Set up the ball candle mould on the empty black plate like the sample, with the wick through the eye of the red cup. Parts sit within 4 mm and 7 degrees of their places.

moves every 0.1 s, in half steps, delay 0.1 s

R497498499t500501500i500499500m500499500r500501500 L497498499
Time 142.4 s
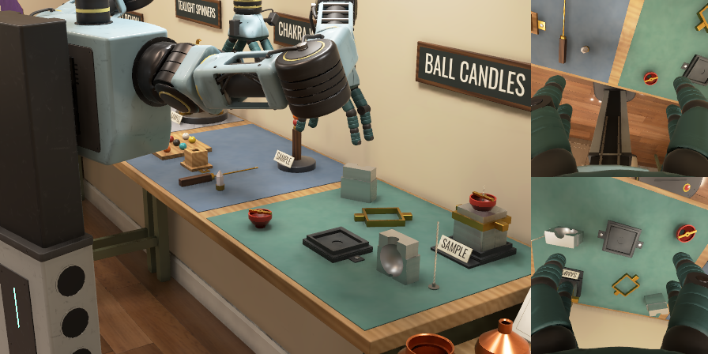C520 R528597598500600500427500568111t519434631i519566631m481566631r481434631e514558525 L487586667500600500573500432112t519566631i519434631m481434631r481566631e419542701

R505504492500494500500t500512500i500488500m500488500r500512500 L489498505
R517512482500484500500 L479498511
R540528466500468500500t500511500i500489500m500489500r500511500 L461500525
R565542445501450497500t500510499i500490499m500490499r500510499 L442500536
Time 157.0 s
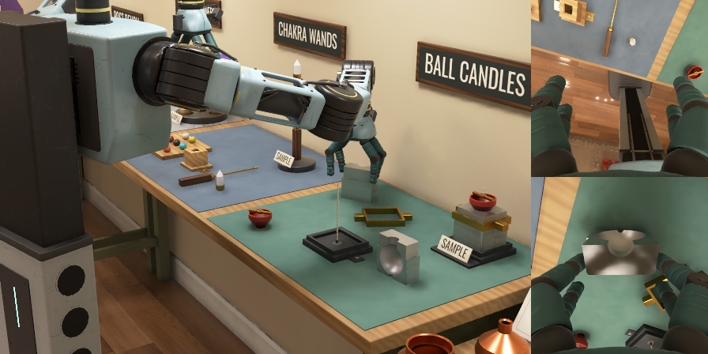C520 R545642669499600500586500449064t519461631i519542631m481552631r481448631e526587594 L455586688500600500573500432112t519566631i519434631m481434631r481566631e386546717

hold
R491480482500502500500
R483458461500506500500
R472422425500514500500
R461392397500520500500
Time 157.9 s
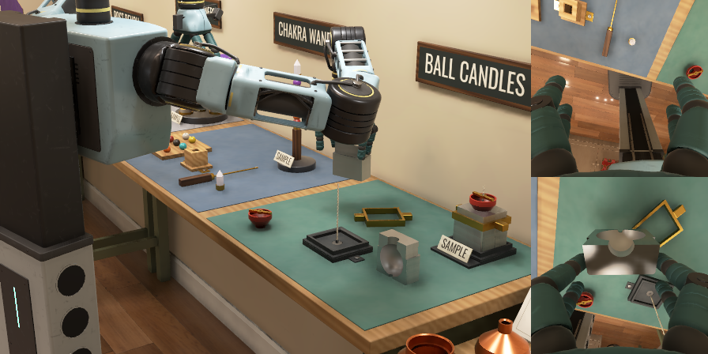C520 R535615641501600501575500434064t519461631i519542631m481552631r481448631e532579566 L455586688500600500573500432112t519566631i519434631m481434631r481566631e386546717

R443414354498528504500
R444444355498528504500
R445474357497528502500
R447496363497528502500
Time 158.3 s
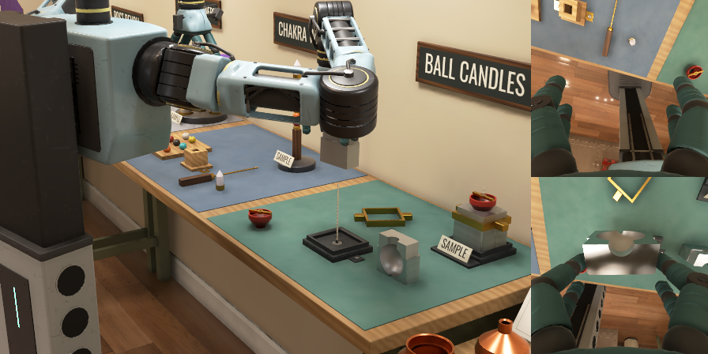C520 R527604616501600501563500423064t519461631i519542631m481552631r481448631e526570542 L455586688500600500573500432112t519566631i519434631m481434631r481566631e386546717

R453524381498524501500
R462550406498520501500
R473576439
R485594469498506501500
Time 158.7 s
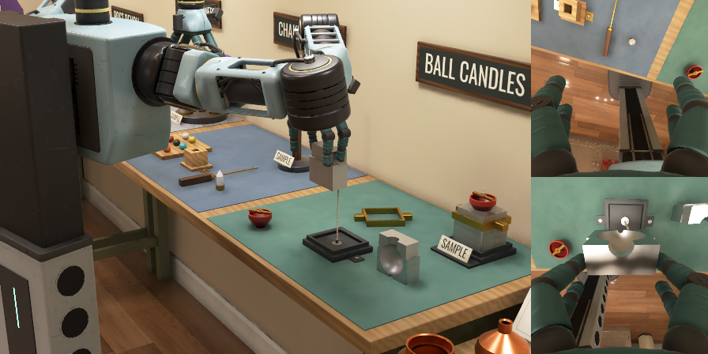C520 R520612599501600500553500415064t519462631i519543631m481552631r481448631e512561523 L455586688500600500573500432112t519566631i519434631m481434631r481566631e386546717

R494602490 L498500501
R498600497
R496580498
R496558498
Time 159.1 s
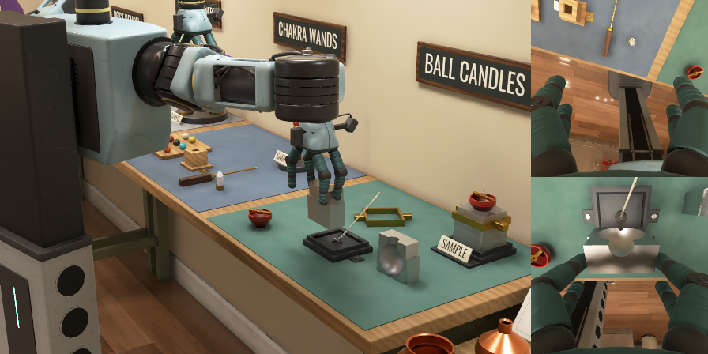C520 R520628598500600499553500415064t519462631i519543631m481552631r481448631e512561522 L455586688500600500573500432112t519566631i519434631m481434631r481566631e386546717

R494528499
R497510499
hold
hold
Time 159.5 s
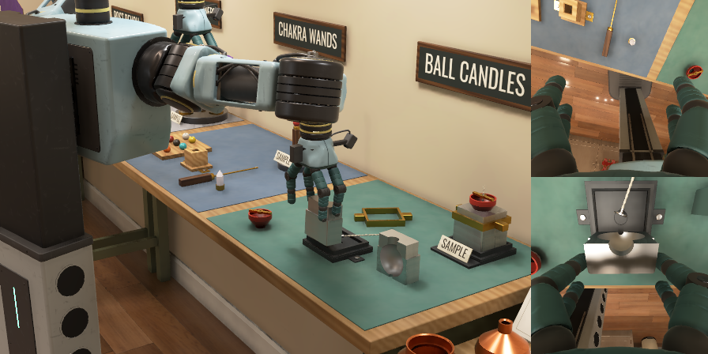C520 R520634597500600500553500415064t519462631i519543631m481552631r481448631e513562523 L455586688500600500573500432112t519566631i519434631m481434631r481566631e386546717

hold
hold
hold
R496496500
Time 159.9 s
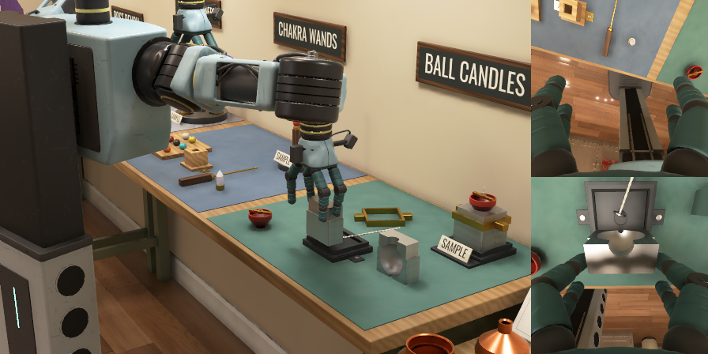C520 R520634597500600500553500415064t519462631i519543631m481552631r481448631e513562523 L455586688500600500573500432112t519566631i519434631m481434631r481566631e386546717

R497494502
hold
hold
hold
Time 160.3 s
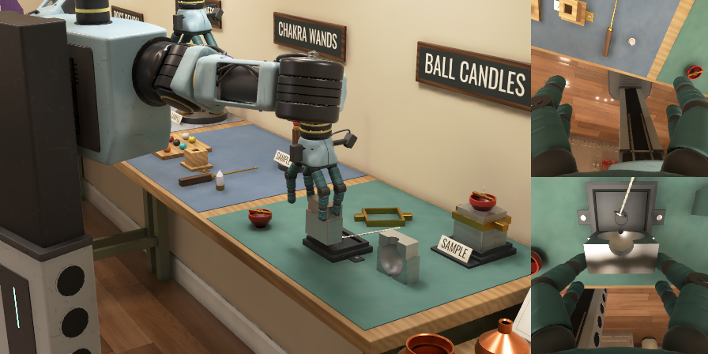C520 R520633598500600500553500415064t519462631i519543631m481552631r481448631e513562523 L455586688500600500573500432112t519566631i519434631m481434631r481566631e386546717

R502498503502500499500
R506500506
R510502508502500496500
R511506507
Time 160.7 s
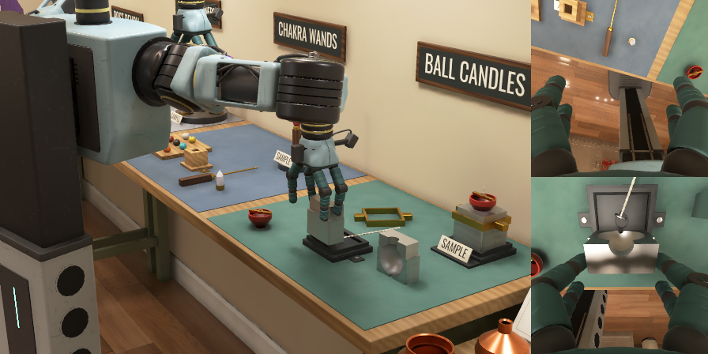C520 R520634598500600500553500415064t519462631i519543631m481552631r481448631e513562523 L455586688500600500573500432112t519566631i519434631m481434631r481566631e386546717

R509508506
R502510503
R498512501
R497512499
